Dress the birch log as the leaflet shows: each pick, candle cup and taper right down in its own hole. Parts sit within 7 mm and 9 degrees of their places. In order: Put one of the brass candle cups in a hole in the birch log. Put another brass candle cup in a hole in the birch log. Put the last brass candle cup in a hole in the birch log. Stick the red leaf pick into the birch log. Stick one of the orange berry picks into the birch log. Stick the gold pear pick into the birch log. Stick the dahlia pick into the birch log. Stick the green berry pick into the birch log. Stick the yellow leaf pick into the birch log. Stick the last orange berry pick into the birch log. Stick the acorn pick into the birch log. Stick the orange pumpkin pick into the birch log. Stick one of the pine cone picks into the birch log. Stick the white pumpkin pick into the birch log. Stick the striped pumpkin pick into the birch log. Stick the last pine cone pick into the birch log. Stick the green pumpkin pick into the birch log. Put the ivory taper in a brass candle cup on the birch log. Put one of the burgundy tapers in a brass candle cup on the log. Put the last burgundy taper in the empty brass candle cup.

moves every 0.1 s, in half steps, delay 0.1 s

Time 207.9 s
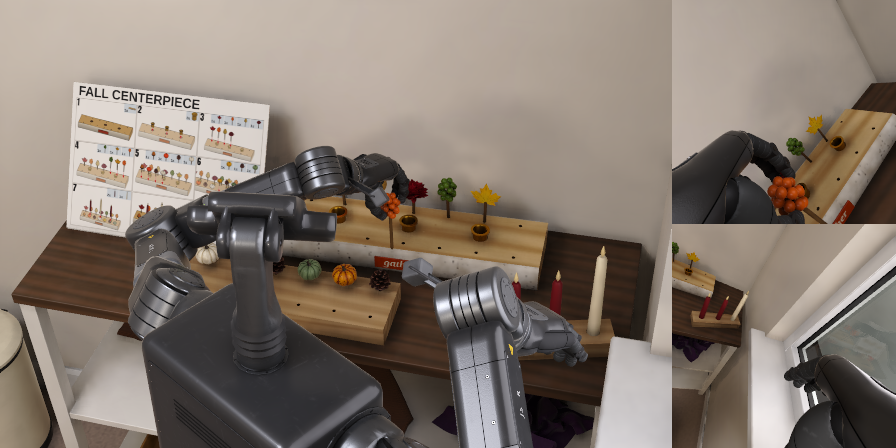C539 R539745477500600500572500569096t515488623i521606624m504606625r487607622l472604602e525728388 L511807640518596522438528427030t515477624i524432625m506431625r490457556l478458551e417801611

L612504552
L611504554502500498500
L609502554e604482496
L609502556e604472492
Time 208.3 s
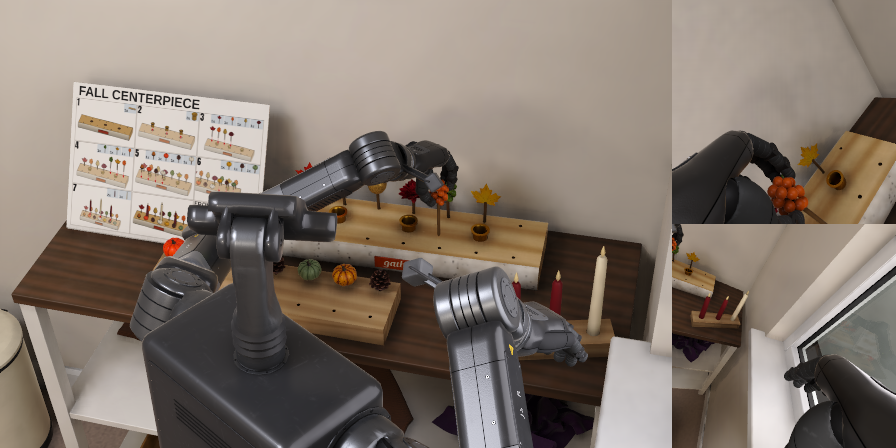C539 R539746477500600500572500569096t515488623i521606624m504606625r487607622l472604602e525728388 L535808650518596521438528427030t515477624i524432625m506431625r490457556l478458551e439800611

L609502556
L609506556
L605512555
L594520550
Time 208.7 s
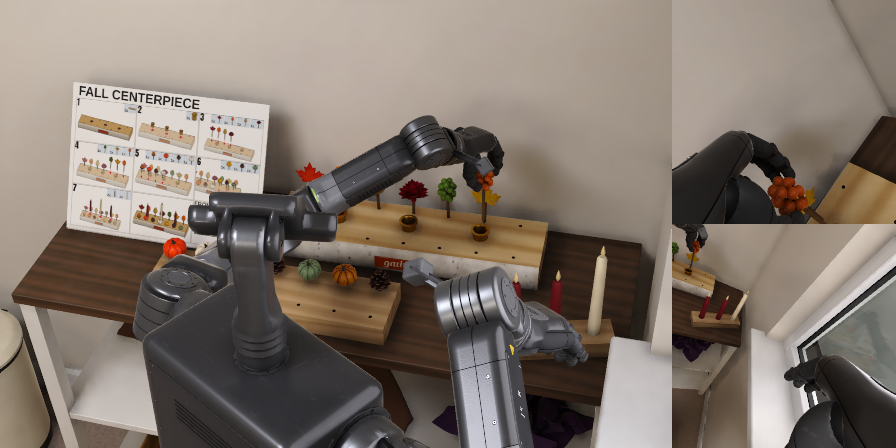C539 R539746477500600500572500569096t515488623i521606624m504606625r487607622l472604602e525728388 L554808658518596521438528427030t515477624i524432625m506431625r490457556l478458551e461792606

L573532540
L547540529
L522538518e530486483
L507528511
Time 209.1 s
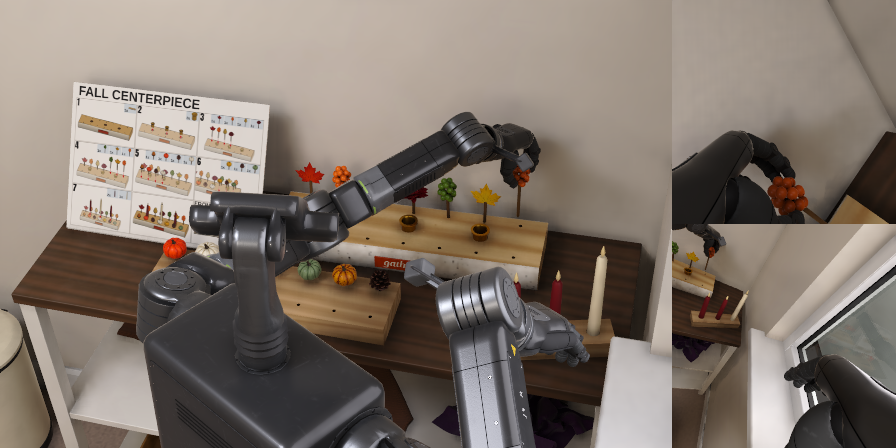C539 R540746477500600500572500569096t515488623i521606624m504606625r487607622l472604602e525728388 L568815664518596522438528427030t515477624i524432625m506431625r490457556l478458551e475785599

L497516508
hold
hold
hold
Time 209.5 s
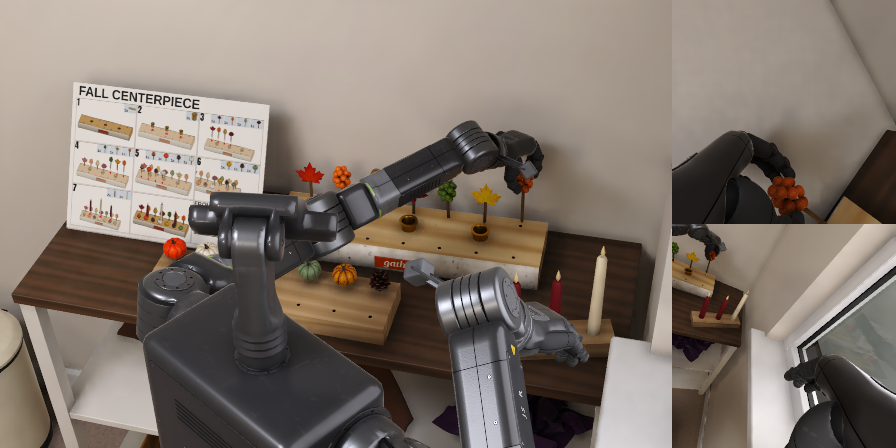C539 R539746477500600500572500569096t515488623i521606624m504606625r487607622l472604602e525728388 L568817665519596522438529427030t515477624i524432625m506431625r490457556l478458551e475786599

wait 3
L496500500
hold
hold
L496498502
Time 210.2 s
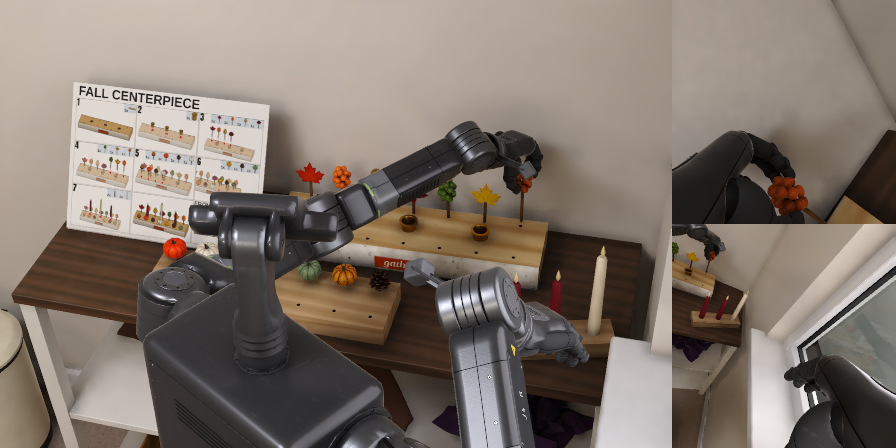C539 R539746477500600500572500569096t515488623i521606624m504606625r487607622l472604602e525728388 L568817665519596522438529427030t515477624i524432625m506431625r490457556l478458551e474786599

hold
hold
L500500498
hold
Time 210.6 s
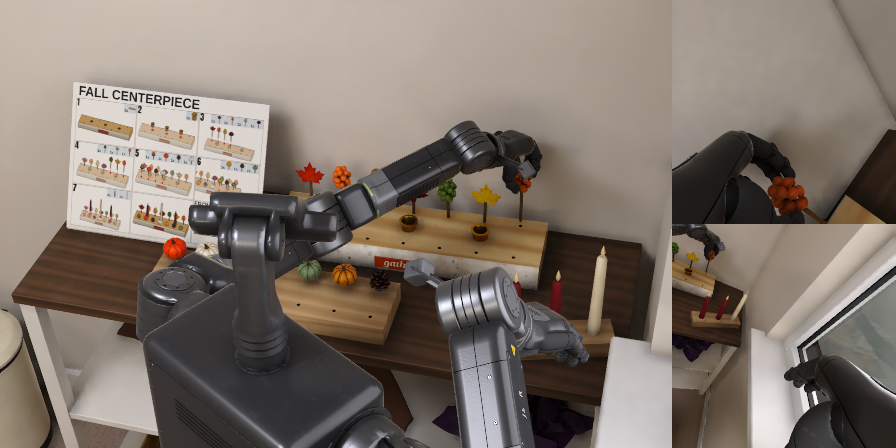C539 R539746477500600500572500569096t515488623i521606624m504606625r487607622l472604602e525728388 L567817665519596522438529427030t515477624i524432625m506431625r490457556l478458551e474786600

L498502496
L498506498
L496510500
L498510500
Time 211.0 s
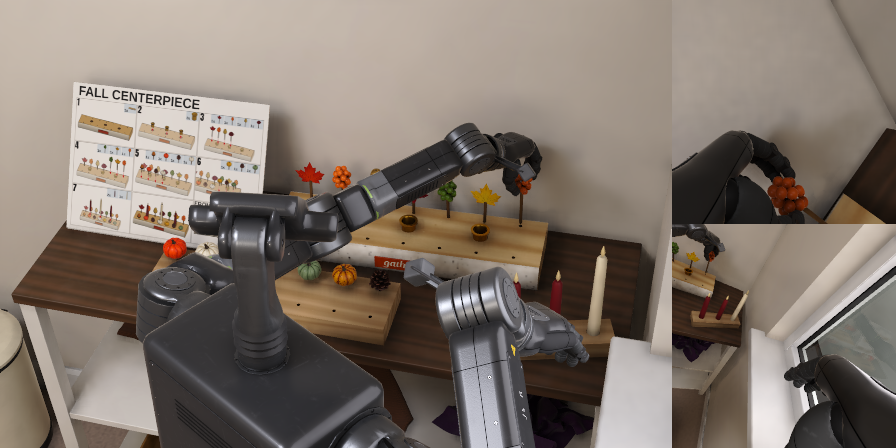C539 R539746477500600500572500569096t515488623i521606624m504606625r487607622l472604602e525728388 L567819665519596522438529427030t515477624i524432625m506431625r490457556l478458551e474787600

L498510500
L500510500
L498510502
L498510502
